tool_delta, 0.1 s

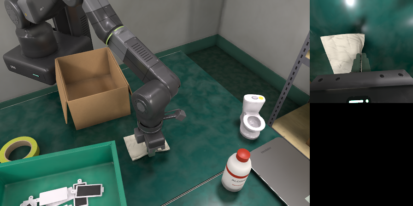R -13 670 474, 0 100 0, 34 0 -94, 3. Camera 1434, 0 70 72, 100 0 0

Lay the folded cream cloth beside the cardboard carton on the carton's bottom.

R500502502499500500497
